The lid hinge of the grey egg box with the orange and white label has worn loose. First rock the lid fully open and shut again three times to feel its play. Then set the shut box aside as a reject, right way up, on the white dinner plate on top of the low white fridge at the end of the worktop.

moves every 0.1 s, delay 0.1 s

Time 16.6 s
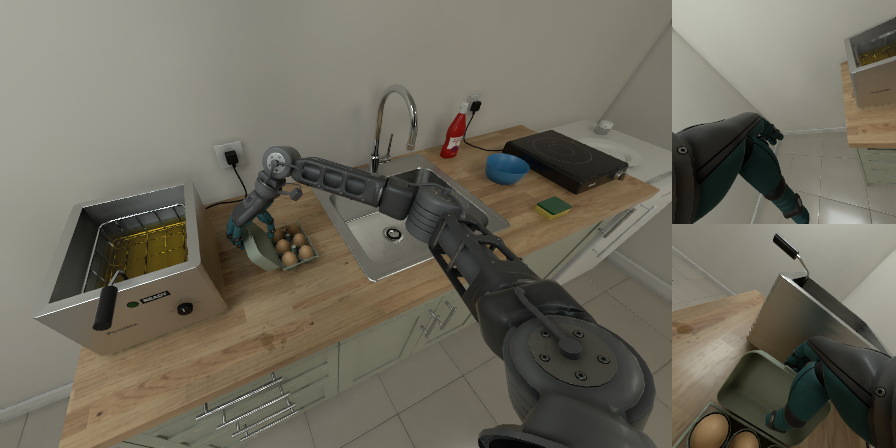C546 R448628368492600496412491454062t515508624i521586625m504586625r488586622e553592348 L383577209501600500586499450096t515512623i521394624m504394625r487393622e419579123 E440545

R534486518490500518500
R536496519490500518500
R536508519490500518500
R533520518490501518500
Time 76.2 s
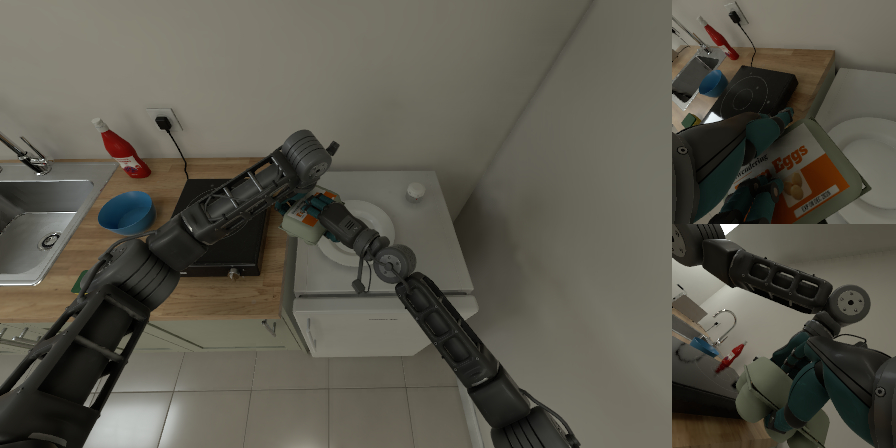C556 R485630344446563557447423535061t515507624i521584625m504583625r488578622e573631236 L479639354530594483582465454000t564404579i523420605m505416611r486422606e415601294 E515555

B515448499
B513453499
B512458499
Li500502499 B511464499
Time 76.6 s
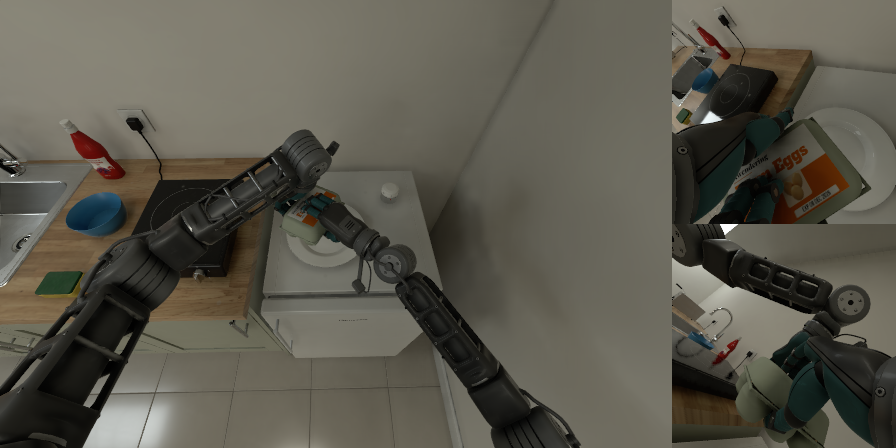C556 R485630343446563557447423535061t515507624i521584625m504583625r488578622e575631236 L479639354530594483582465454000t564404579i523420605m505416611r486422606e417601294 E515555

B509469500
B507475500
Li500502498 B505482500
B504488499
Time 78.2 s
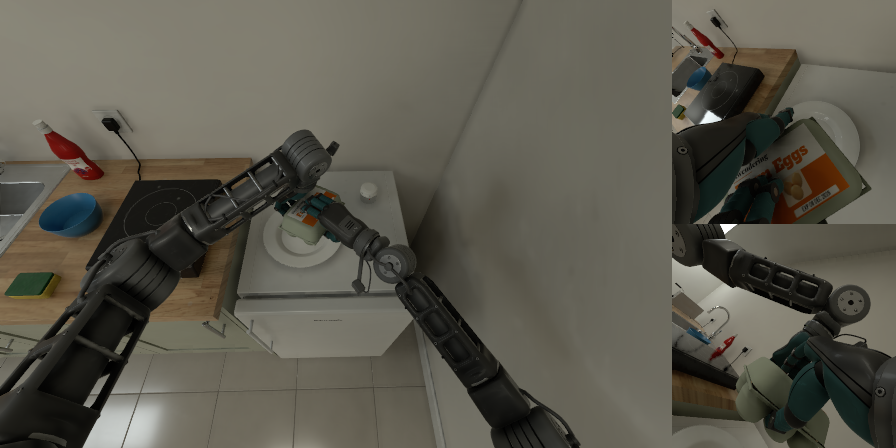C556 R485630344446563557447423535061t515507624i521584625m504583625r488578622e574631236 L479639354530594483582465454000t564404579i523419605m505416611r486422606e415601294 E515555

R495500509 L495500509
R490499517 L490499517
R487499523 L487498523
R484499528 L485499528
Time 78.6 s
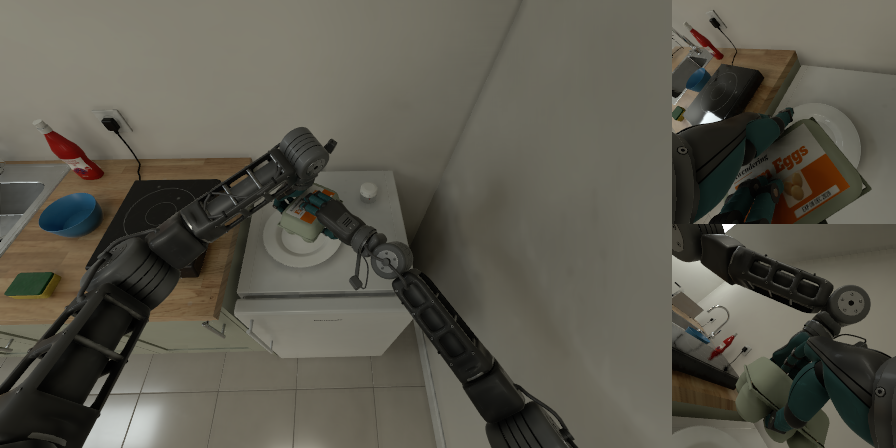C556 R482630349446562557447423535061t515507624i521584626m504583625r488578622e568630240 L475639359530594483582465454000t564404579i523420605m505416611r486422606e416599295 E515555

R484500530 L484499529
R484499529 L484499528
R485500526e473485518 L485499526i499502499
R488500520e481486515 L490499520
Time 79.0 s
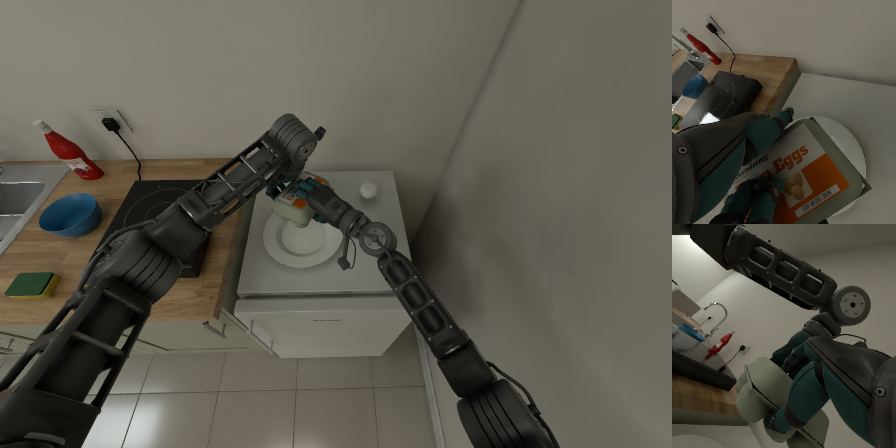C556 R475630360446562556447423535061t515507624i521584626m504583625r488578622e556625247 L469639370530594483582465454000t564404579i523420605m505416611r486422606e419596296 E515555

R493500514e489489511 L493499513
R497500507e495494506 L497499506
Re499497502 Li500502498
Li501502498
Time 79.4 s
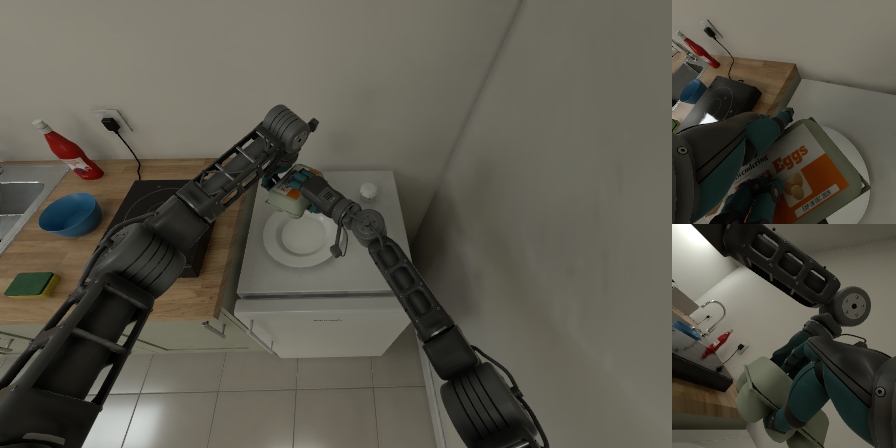C556 R474630364446562557447423535061t515507624i521584626m504583625r488578622e553622250 L467639374530594483582465454000t564404579i522419605m505416611r486422606e420594297 E515555

hold
hold
R500502500 L500501501
R500506500e500505500 L500505500i500503500e500504500
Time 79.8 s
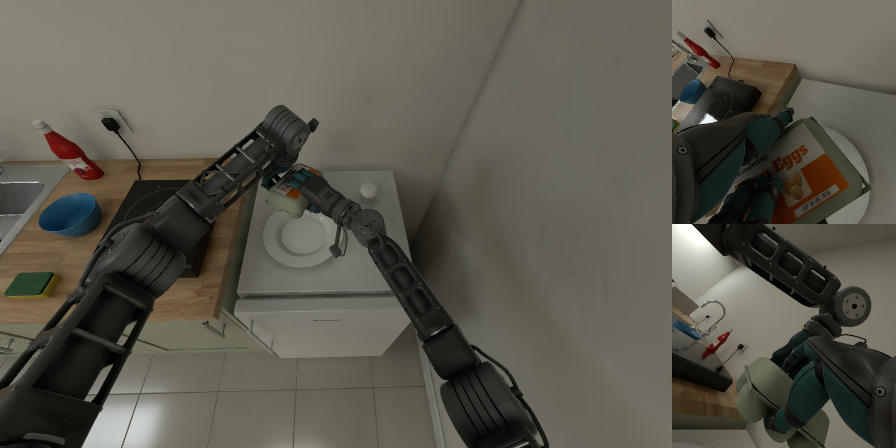C556 R474630364446562557447423535061t515507624i521584625m504583625r488578622e553622250 L467639374530594483582465454000t564404579i523420604m505416611r486422606e420594297 E515555

R500513501e500512500 L500512500e500511500
R500519501e500519501 L500518500e499518500
R499524500e499523500 L500524500e500523500
R499527500e498524499 L500527500i499502499e500525500
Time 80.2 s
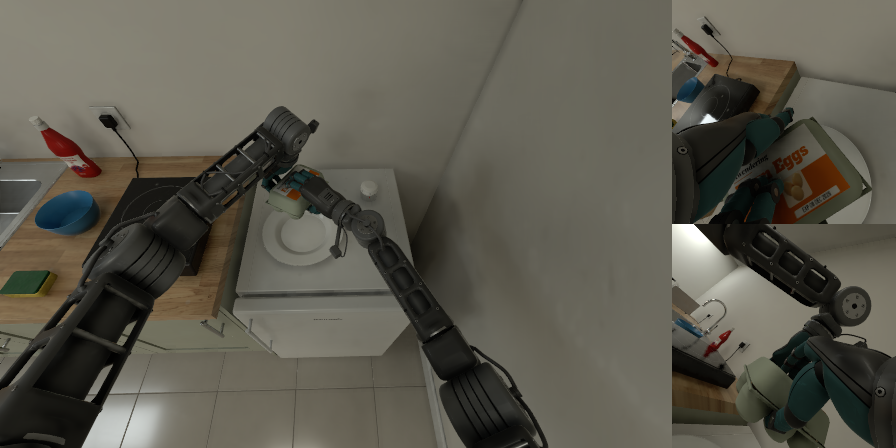C556 R474631364446562557447423535061t515507624i521584626m504583625r488578622e553622250 L467640374530594483582466454000t564404579i524420605m505416611r486422606e420594297 E515555

R499526501e498523500 L500525500e500524500
R500524501e499523500 L500524500e500523500
R500522501e500522500 L501522501e500523500
R500523501e500522500 L500522500i500502499e500523500
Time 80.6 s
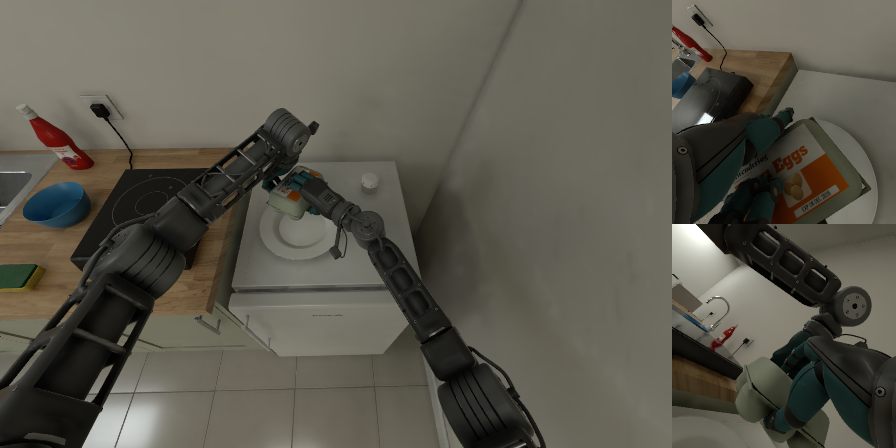C556 R474632364446562557447423535061t515507624i521584626m504583625r488578622e552624250 L467641374530594483582466454000t564404579i523420605m505416611r486422606e420596297 E515555

R499522500e500522501 L500521500e500522500
R499522501e501522501 L500521500e500522500
R500521501e501522501 L500520501e500522500
R500522501e501522501 L500521500e500523500
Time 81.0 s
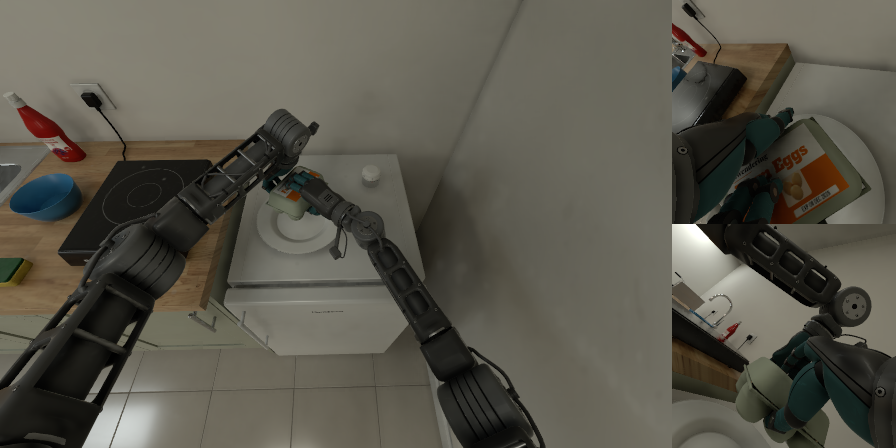C556 R474632364446562557447423535062t515507624i521584626m504583625r488578622e552622250 L467641374530594483582466454000t564404579i523419605m505416611r486422606e420595297 E515555

R500523500e500523500 L500522500e500523500
R500523500e500523500 L500523500e500523500
R500522501e500522500 L500521501e500522500
R499518501e502520502 L500518501e500521501
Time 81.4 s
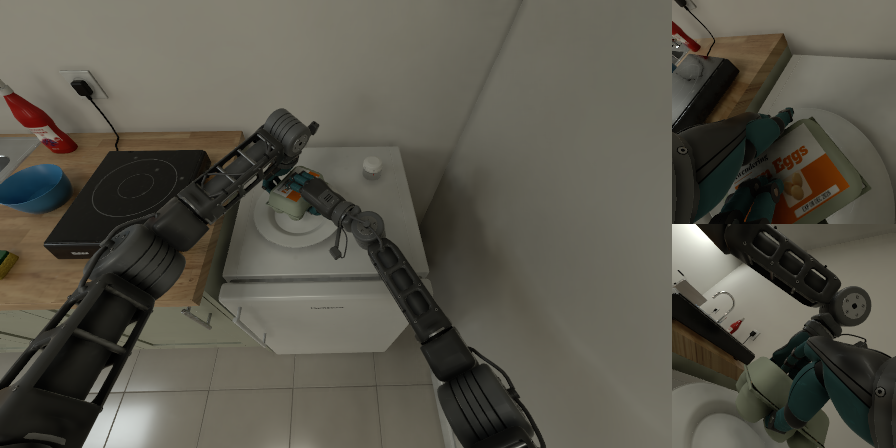C556 R474632364446562557447423535062t515507624i521584626m504583625r488578622e552624250 L467641374530594483582465454000t564404579i523420605m505416611r486422606e420596297 E515555

R499513501e504517502 L500512501e500517501
R500506501 L500505500
hold
hold
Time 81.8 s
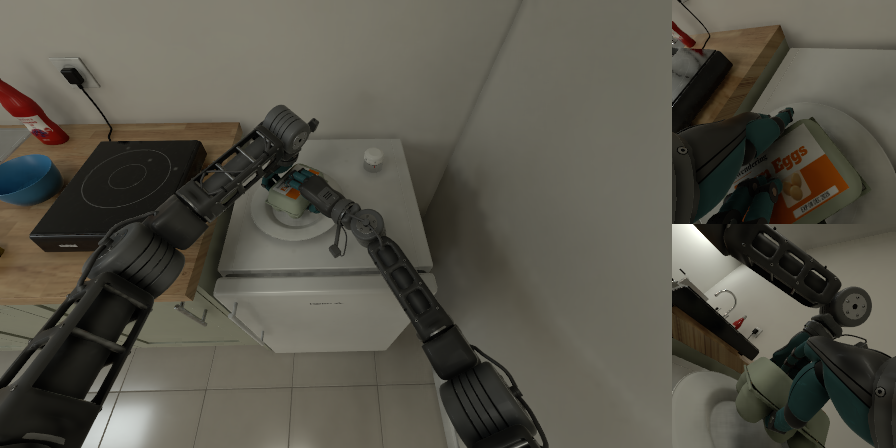C556 R473630364446562557447423535062t515507624i521584626m504583625r488578622e553622250 L467639374530594483582466454000t564404579i523419605m505416611r486422606e419594297 E515555

Li500502500
R500501500
hold
R500502500 L500501501
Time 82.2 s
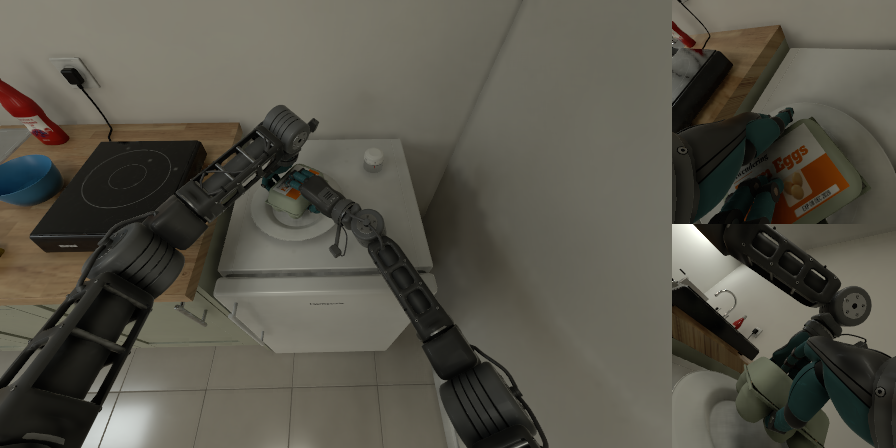C556 R474630364446562557447423535062t515507624i521584626m504583625r488578622e553622250 L467639374530594483582465454000t564404579i523419605m505416611r486422606e420594297 E515555

R500505501 L500504501
R500508500e500500500 L500508500
R500511500 L500511500
R500511500e499500500 L500511500i499502499
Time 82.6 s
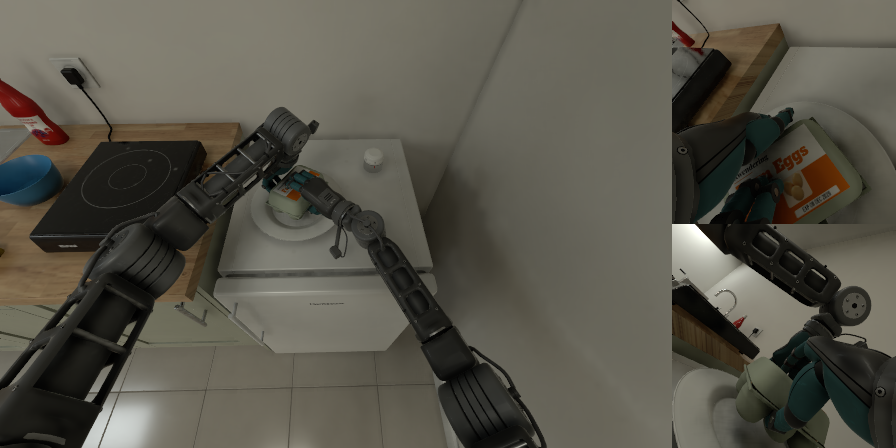C556 R474633364446562557447423535062t515507624i521584626m504583625r488578622e553622250 L467641374530594483582465454000t564404579i523420605m505416611r486422606e420595297 E515555

R499511501e498500500 L500510501
R499509501e499500501 L500509501
R499508501e499500500 L500508501500500500500i500502498
R500507500e500499500 L500506500
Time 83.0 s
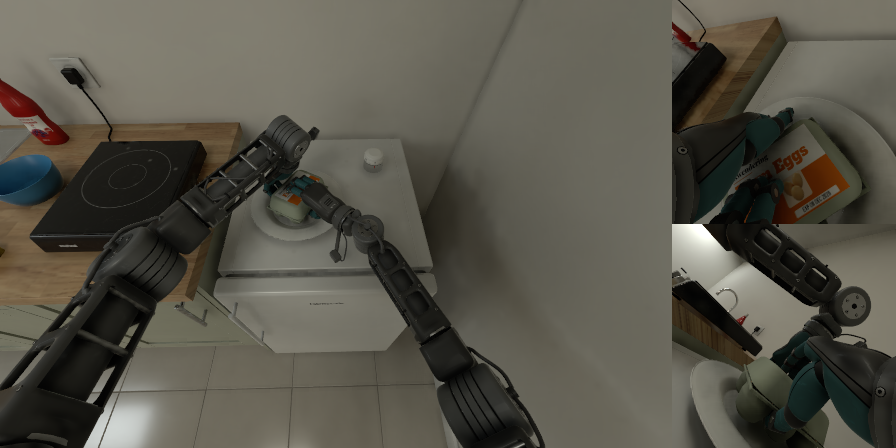C556 R473637364446562557447423535062t515507624i521584626m504583625r488578622e552623250 L467645374530594483582465454000t564404579i522420605m505416611r486422606e420596296 E515555

R500505501e501498501 L500504500
R500504501 L501503500
Rt500502500
Li501501500
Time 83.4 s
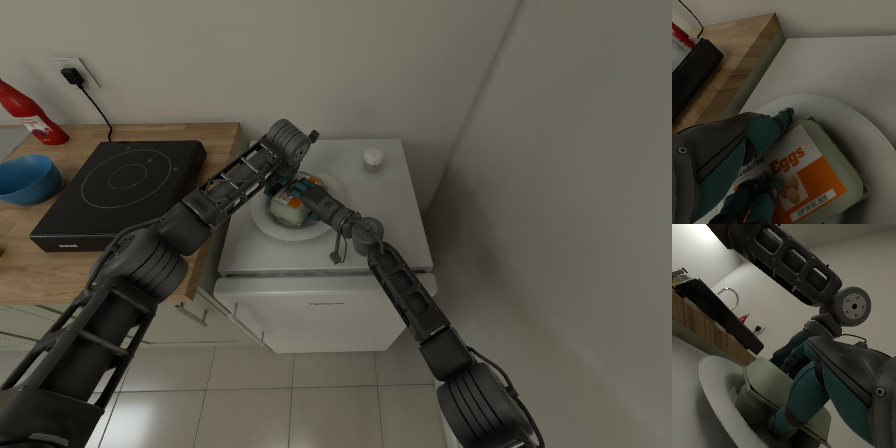C556 R473638364446562557447422535061t515507624i522584626m504583625r488578622e552622250 L467647374530594483582465454000t564404579i523421604m505416611r486422606e420597296 E515555

hold
Li501500500
Lt501500501i500500501
Rt500501500i500499500
Rt500499500i500501500m500501500r500501500
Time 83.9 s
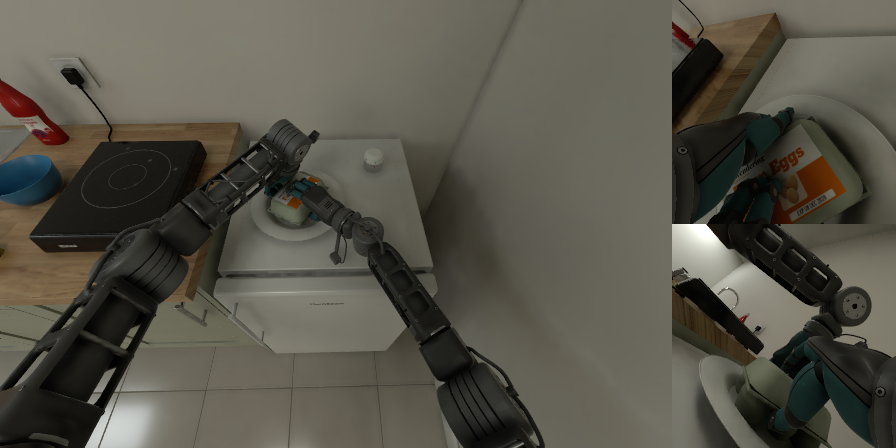C556 R473638364446562557447422535061t515508624i522585625m504583625r488578622e552622250 L467647374530594483582465454000t566404580i524420605m505416611r486422606e420597296 E515555

Rt500497500i500503500m500503500r500503500
Rt500495500i500504500m500504500r500504500 Lt500501501i499500500
hold
Rt500498500r500502500
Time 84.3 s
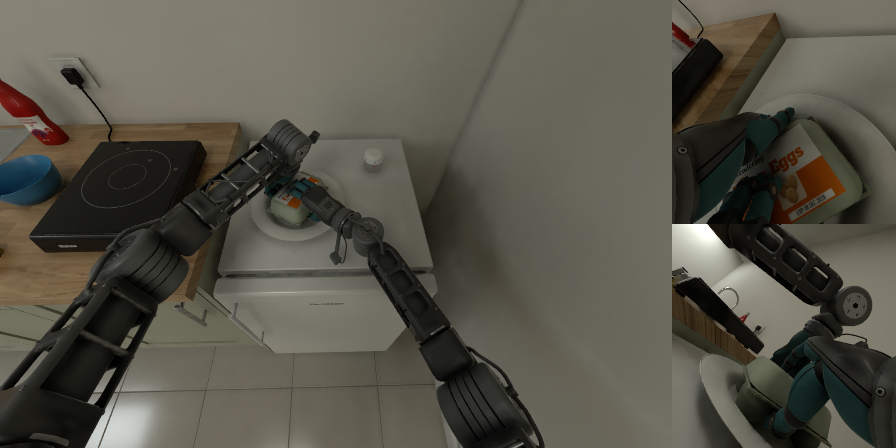C556 R473639364446562557447423535070t515503624i522589625m504587625r488582622e552622250 L467647374530594483582465454000t565405581i523420605m505416611r486422606e420597296 E515555

Lt501501500
R501499500t500498500i500503500m500505500r500510500 L500501500
R503498499r500510500 L498500501t501501499
R505497497t500497500i499504500m500506500r500510500 L496499502t500500499
R507496496i499503500 L495497503t499500499
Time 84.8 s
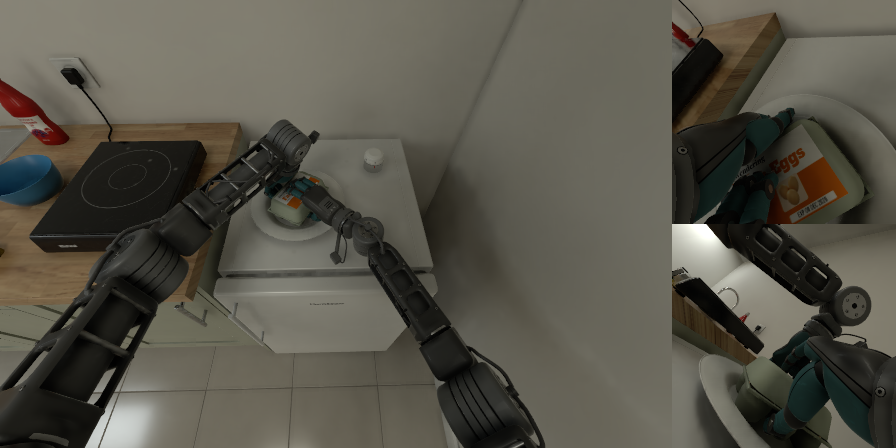C556 R474638364446562557447423535075t515501624i522591625m504591625r488591622e554622250 L467647374530594483582465454000t565405580i523420605m505416611r486422606e420597296 E515555

R508495496t500496500i500505500m500505500r500505500 L495496503t499499500
R509492496 L494493503
R510491494t500496500i500504500m500504500r500505500e521496500 L494490503
R512487493t500497500i500503500m500503500 L494485503
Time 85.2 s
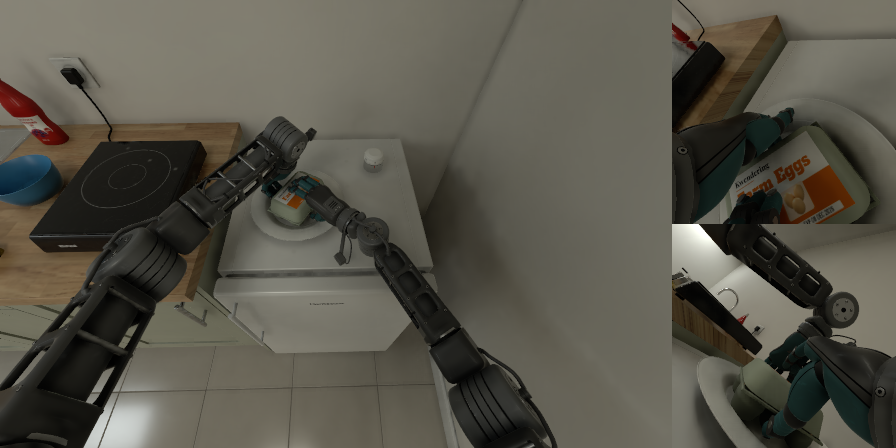C556 R477636362446563557447423535084t515497624i521597626m504597625r488597622e560622249 L465645375530594483582465454000t564404580i523420605m505416611r486422606e419596296 E515555

R514483493 L494481503
R515479490498498501500t500499500 L491474500503500499500
R517476486497496502500 L488468496506500497500
R520473482495495503500 L483463491508500495500
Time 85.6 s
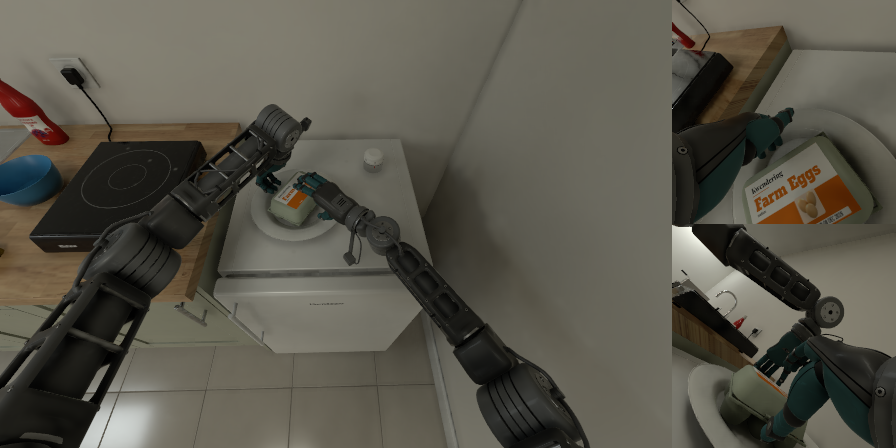C556 R483629358445563555447423536090t515494624i521599626m504599625r488600622e572618249 L462636376531594486581466453000t564404580i523420605m505416611r486422606e414594296 E515555

R522470479495494503500 L478461487509500494500
R524468478494493503500 L474460485510500494500e454495486
R523468479494493503500 L471461484510500495500
R521471481495493503500 L472466484509500495500
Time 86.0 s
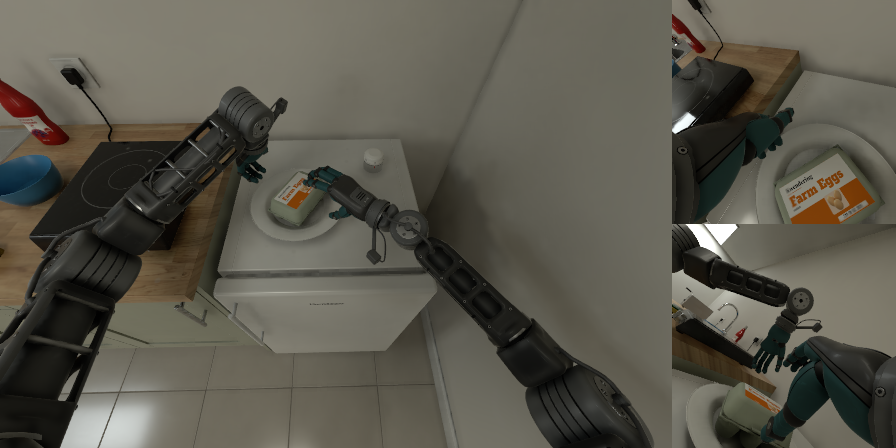C556 R492617350439564546447423537090t515494624i521599626m504599625r488600622e587610247 L453621371538592498579467448000t564404580i523420605m505416611r486422606e396592291 E515555

R518474483496494503500 L474473485508500496500
R514481487496496502500 L480482488506500496500
R511485491497497502500 L485488492504500497500
R506493495 L492495496
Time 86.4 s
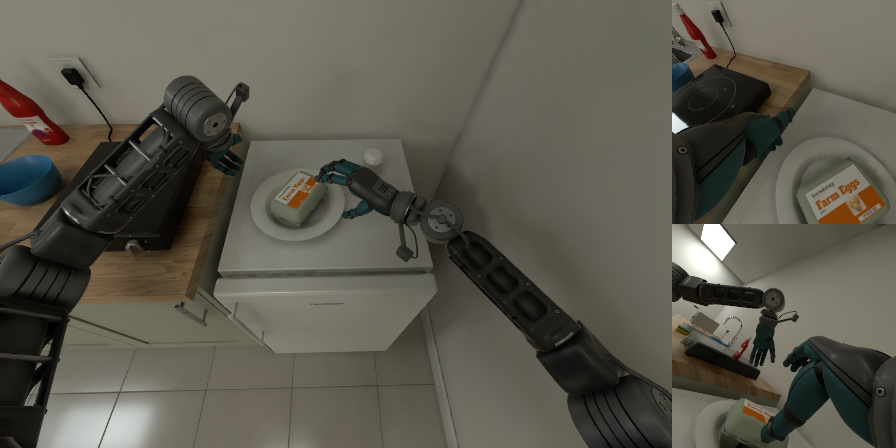C556 R498608343434565538447424538090t515494624i521599626m504599625r488600622e594606245 L444611366543590508577468445000t564404580i523420605m505416611r486422606e385591284 E515555

R502497498
L499500500
hold
hold
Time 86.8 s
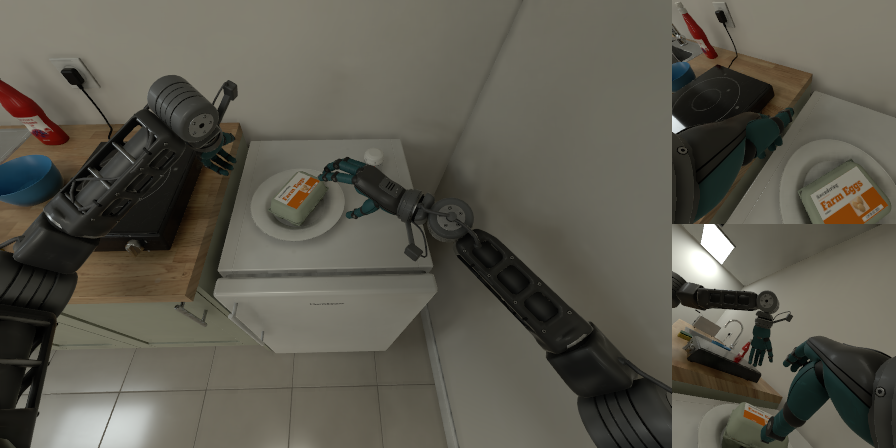C556 R499606342433564536448424538090t515494624i521599626m504599625r488600622e595606244 L442610366544589509577468444000t564404580i523420605m505416611r486422606e384591284 E515555

hold
hold
hold
hold
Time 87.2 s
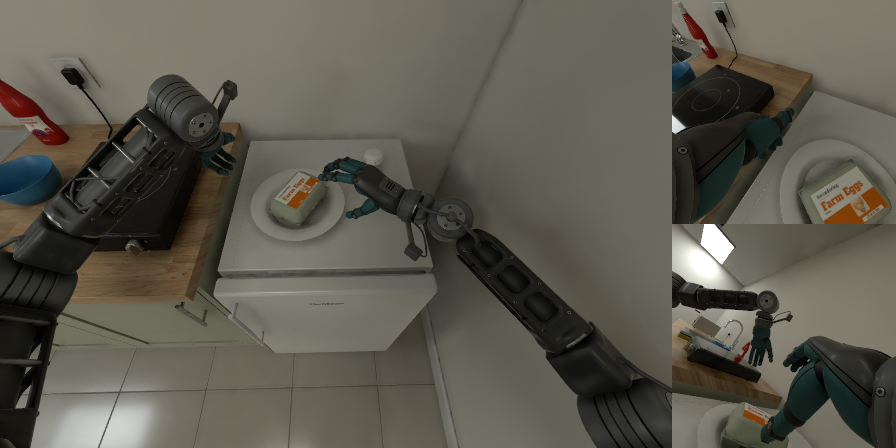C556 R499606342433564536448424538090t515494624i521599626m504599625r488600622e595606244 L442610366544589508577468444000t564404580i523420605m505416611r486422606e384591284 E515555

hold
hold
hold
hold
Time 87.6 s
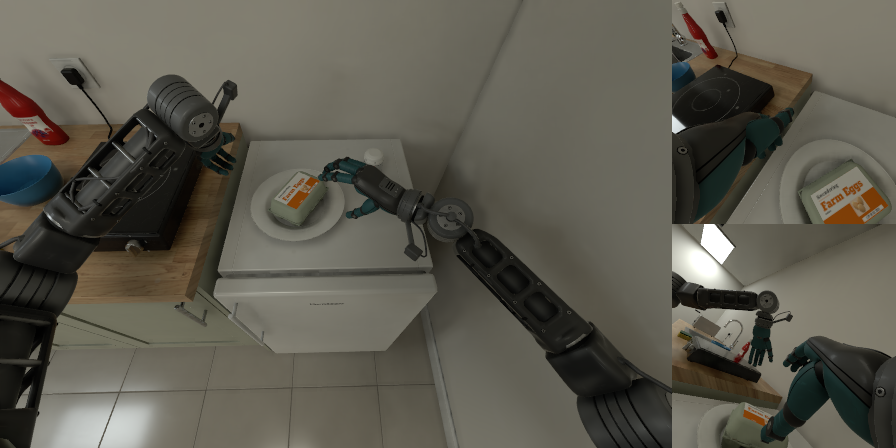C556 R499606342433564537448424538090t515494624i521599626m504599625r488600622e595606244 L442610366544589508577468444000t564404580i523420605m505416611r486422606e384591284 E515555

done
